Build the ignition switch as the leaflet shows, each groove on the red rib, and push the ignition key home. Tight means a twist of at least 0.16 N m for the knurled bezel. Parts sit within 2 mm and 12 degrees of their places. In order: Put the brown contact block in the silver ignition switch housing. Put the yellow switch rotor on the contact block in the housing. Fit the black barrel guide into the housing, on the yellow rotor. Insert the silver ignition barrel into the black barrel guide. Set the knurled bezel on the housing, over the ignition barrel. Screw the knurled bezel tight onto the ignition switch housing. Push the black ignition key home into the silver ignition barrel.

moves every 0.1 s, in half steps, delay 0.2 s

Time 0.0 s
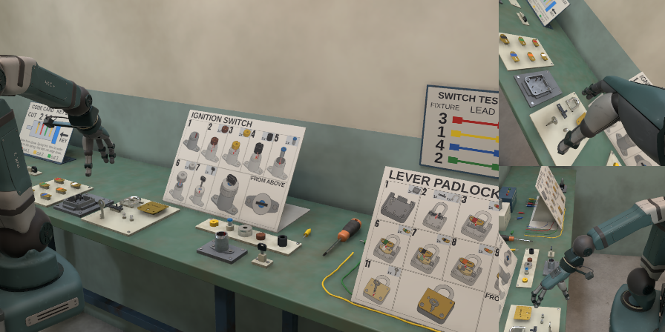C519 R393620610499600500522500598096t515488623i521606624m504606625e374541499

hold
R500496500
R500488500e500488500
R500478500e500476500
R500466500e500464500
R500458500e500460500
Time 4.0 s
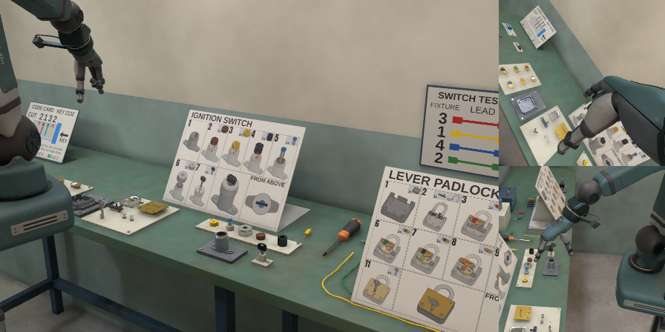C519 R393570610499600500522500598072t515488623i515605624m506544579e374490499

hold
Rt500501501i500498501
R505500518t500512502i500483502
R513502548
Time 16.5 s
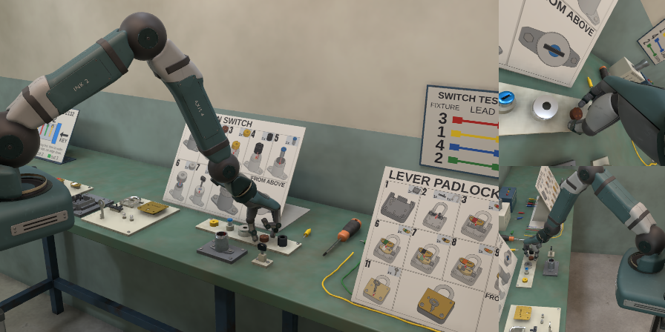C519 R507656574500600500592500539020t515522625i515571625m506544574e442526543

hold
Rt500506500i500495500
Rt500505500i500495500
Rt500505500i500494500
Rt500503499i500496499m500500499
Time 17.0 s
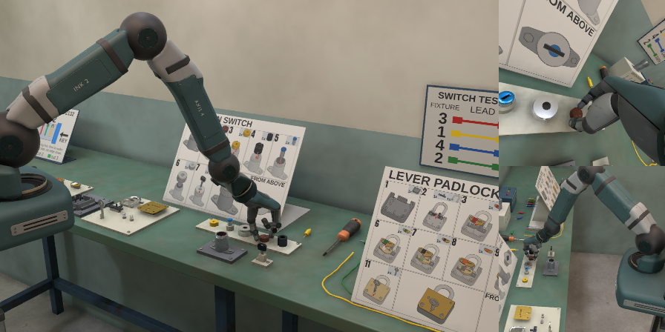C519 R507656574500600500592500539012t516528625i516566626m506544574e442526543

Rt500506498i501493498m500500497
hold
R500498500t500509498i501492498m500500497
R498486499m500500497
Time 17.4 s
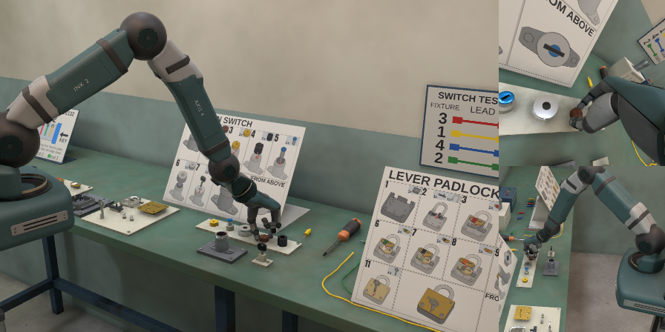C519 R507656574500600500592500539011t515528625i516564626m506544573e442526543

R492470498501500498500
R478452489501500496500m500500497
R460442482504502495500
R433442467504504493500m500500497
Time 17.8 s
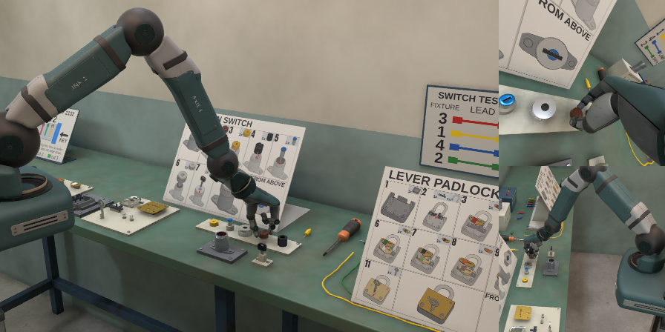C519 R505651573501600500592499539010t515529625i516564626m506544569e439522542

R411452457507504490500
R411470457505504489500t502508498m500500497
R424488463505502491500
R443502473504502495500
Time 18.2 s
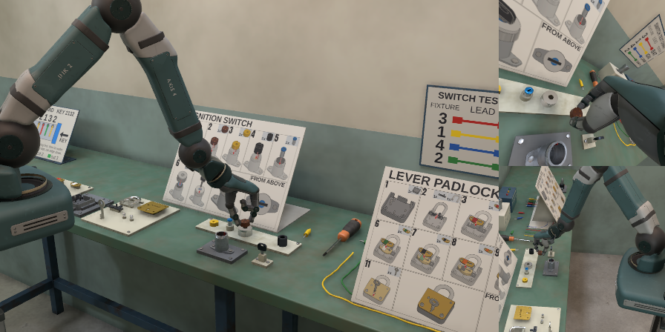C519 R491641567507600504593492536010t515529625i515564626m506544566e431512538

R460510480503502497500
R475514486503502497500
R486516492
R493512496
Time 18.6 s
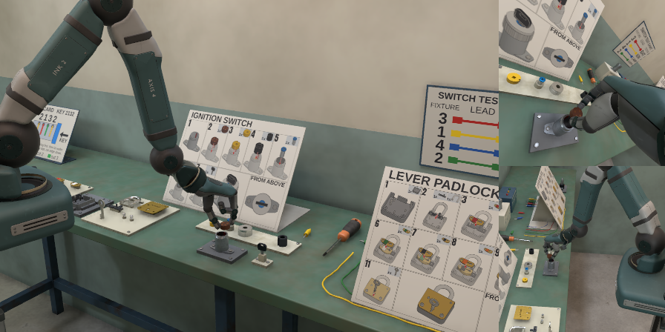C519 R481642561512599507593487535010t516529625i515564626m506544565e427508536

R498504499
hold
hold
R502504501504504501500
R502508499508510502500
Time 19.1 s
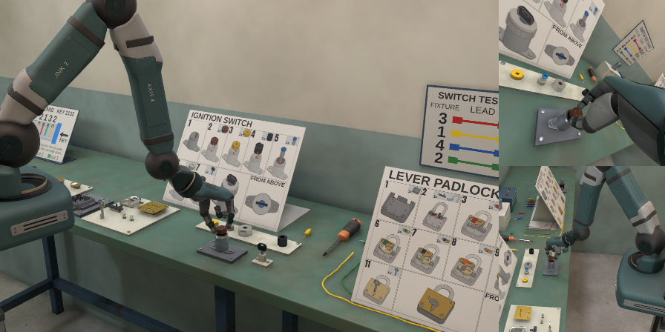C519 R479643561512599507593486534010t516529625i515564626m506544565e429510536

R501508498508508502500
hold
R496502499
R492502498
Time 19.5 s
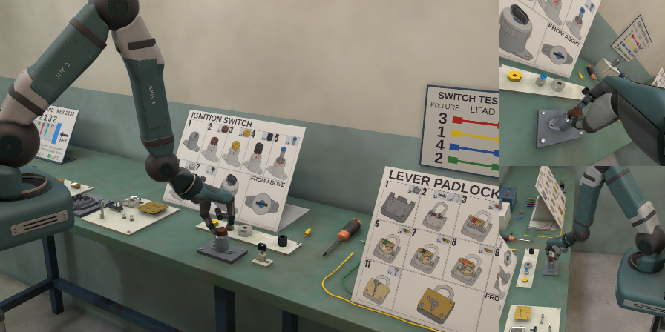C519 R480645561512599510594486530010t516529625i515564626m506544565e430511536

R494502498499500504500
R500502500498500508500
R502502501497500511500
R504504501496500513500
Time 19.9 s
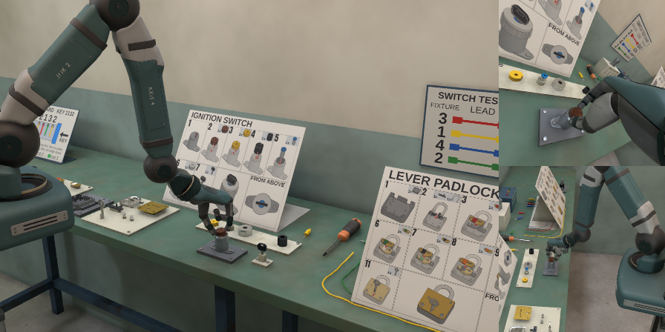C519 R479645560510599510595487529010t516530624i515565626m506544565e430511536

R506504502495500515500
R506502502496500513500
R504500501498500508500
hold
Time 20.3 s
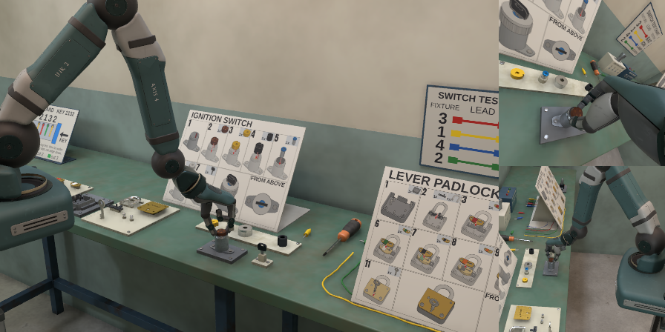C519 R479646561502600507596496529010t516530624i515565626m506544565e429510536

hold
R500500500500500500500t500506499i501493499
Rt500502500i500498500
Rt500499500i500501500
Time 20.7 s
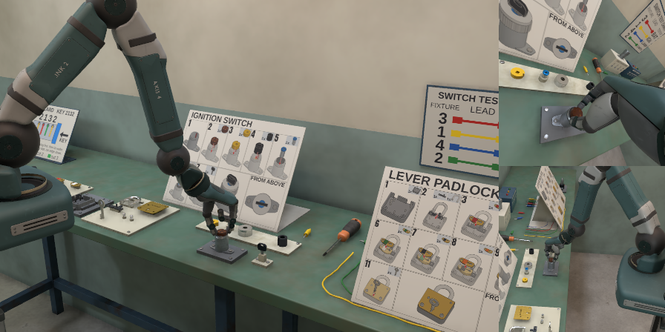C519 R480646561499600506596499529010t516529624i515565626m506544565e429510536

Rt500497500i500503500
Rt500495500i500505500
Rt500489499i500510499m500499504
Rt500492499i500507499m500500506
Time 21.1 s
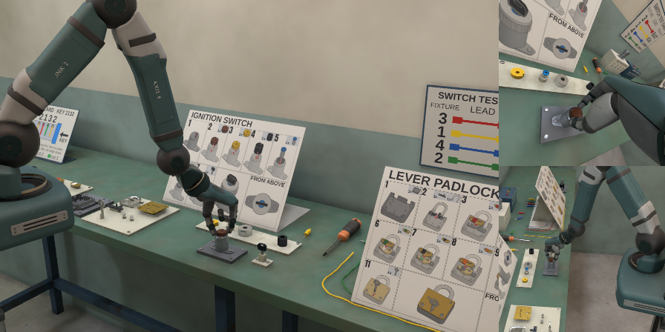C519 R480646561499600506596499529013t515528625i515567626m506544564e429510536

Rt500495500m500500506
Rm500500506
hold
R500498500
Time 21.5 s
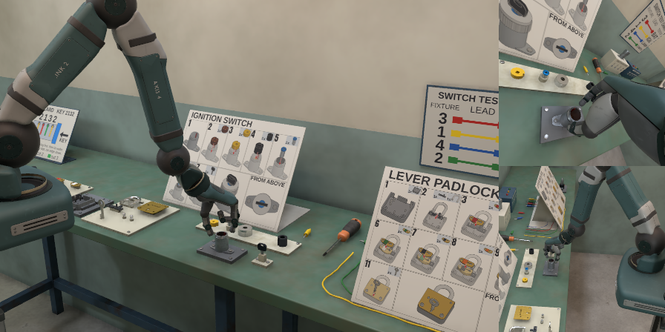C519 R480646561499600506596499529025t515519624i515575625m506544570e429510536

R498490506502502501500
R497480516506504502500
R493478538513510504500
R491480558521514506500
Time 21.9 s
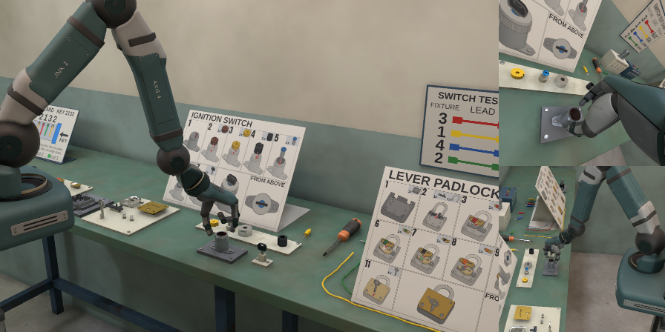C519 R479645562499600507596499528026t515518625i515575625m506543574e428508536

R487490580529520507500
R483500591538524507500
R480514596543526504500
R480524594545524503500
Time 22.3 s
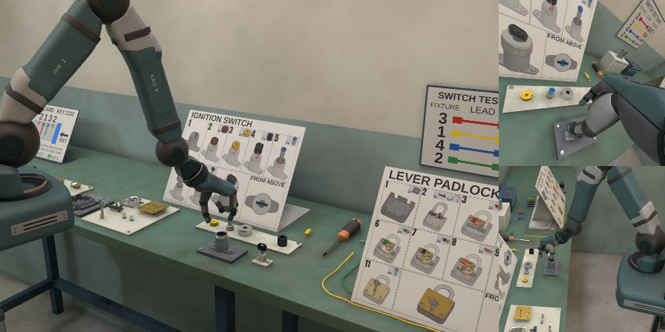C519 R477641575496597524599500517026t515518625i515575625m506543574e425509541

R482534580543522502500
R486536561537518501500
R490536541527512500500
R493534525519506499500
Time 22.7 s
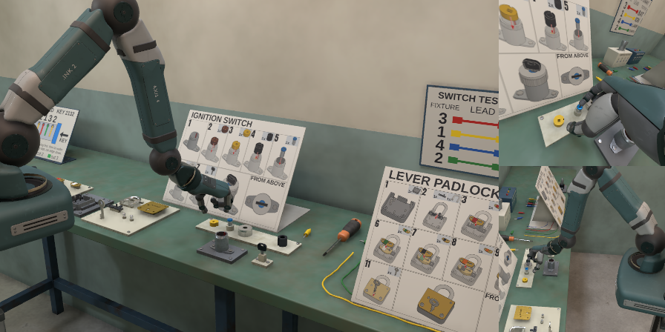C519 R474646593500586552600500501026t515518625i515575625m506543574e430518553

R496528513511504499500
R498522506
R499512502
hold
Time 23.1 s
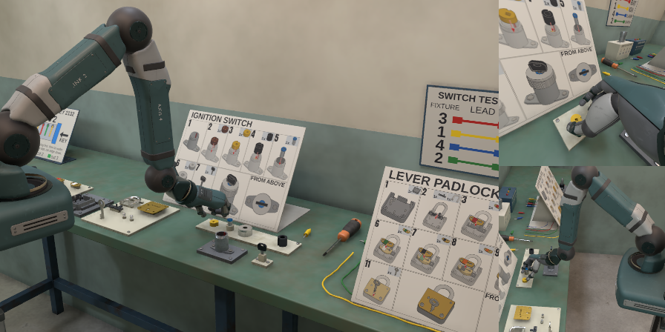C519 R473652598503579561600500496026t515518625i515575625m506543574e433526558

hold
hold
R500506500t500503500i500499500
R498514499t500507499i500495500m500500499
R498518499t500502500i500499500m500500501
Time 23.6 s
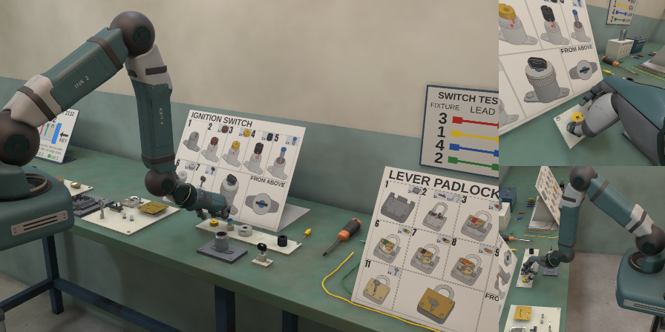C519 R473653598503579561600500496026t515518625i515575625m506543574e434527558

R499516498t500505499i500496499m500500499
Rt500499500i500501500m500500501
Rt500503500i500496500m500501500
R500500500t500505500i500495500m500500497
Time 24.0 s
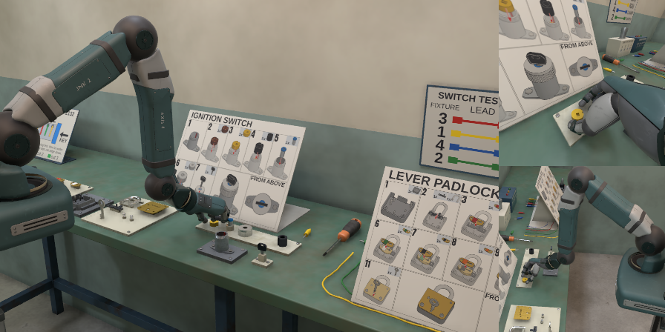C519 R472657598503579561600500496019t515523624i515572625m506543573e435530559

Rt500505499
Rt500498500i500501500m500500501
Rt500503501i500497501
Rt500502501
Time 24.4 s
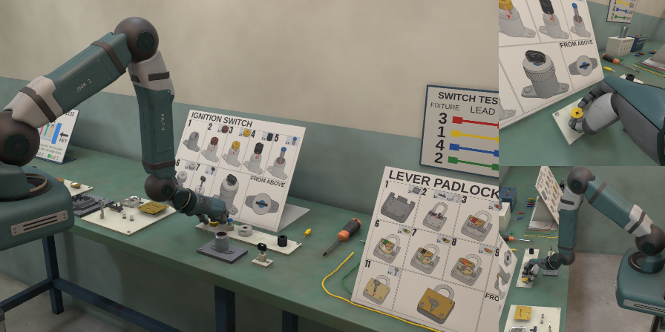C519 R472657598503579561600500496013t516527624i515568625m506543571e435530559

Rt500504500
Rt499505500i500494500
Rt500503499i500496499
Rt500504499i500495498m500500498
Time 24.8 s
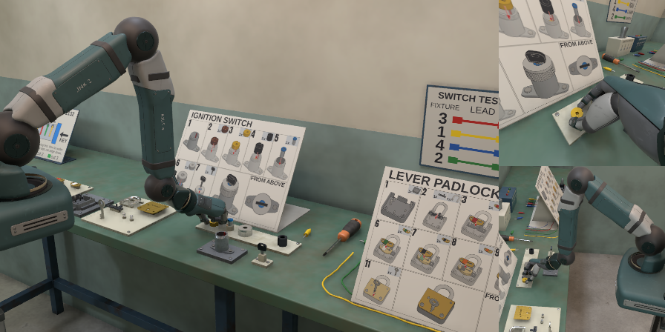C519 R472657598503579561600500496011t516528625i515566626m506543574e435530559

R499500502496496501500m500500497
R502498507471478498500m500500497
R503494509447456497500m500500497
R503494509440444492500
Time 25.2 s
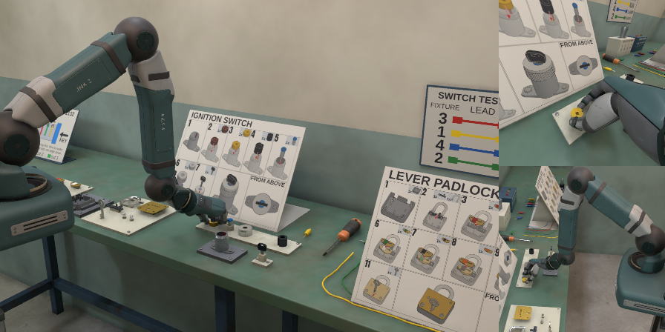C519 R472657598501581559600500498010t516529625i515565625m507544572e434528559

R502496509445440488500
R500498508453440484500
R500496508460442482500
R498498508465442479500
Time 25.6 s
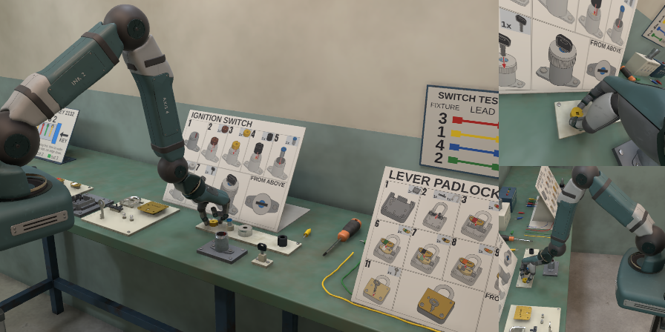C519 R473657599492597521593499537010t516529625i515565625m507544569e430522557

R496500507468440476500
R494502507469440470500
R492502506472442467500
R491502503475442463500
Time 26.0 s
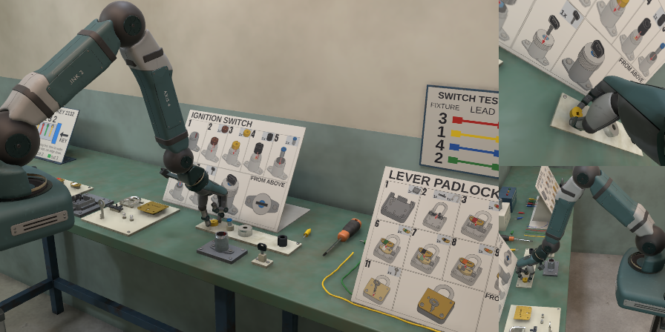C519 R473656599505600495570500571010t516529625i515565625m507544569e428521559

R491502502478446462500
R494502500485464473500
hold
hold
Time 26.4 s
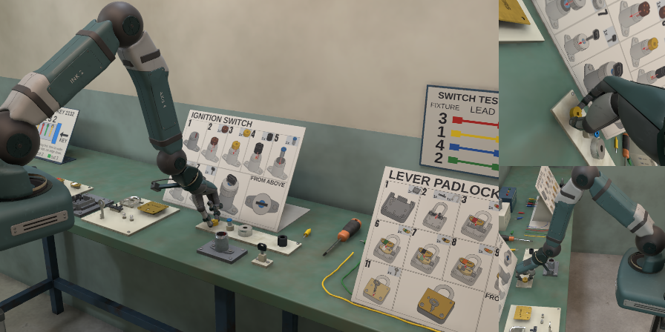C519 R472656599534593486537500593010t516529625i515565625m507544569e427522561

hold
Rt499502500i500498500
Rt501500500i500499500
Rt500498500i500502500
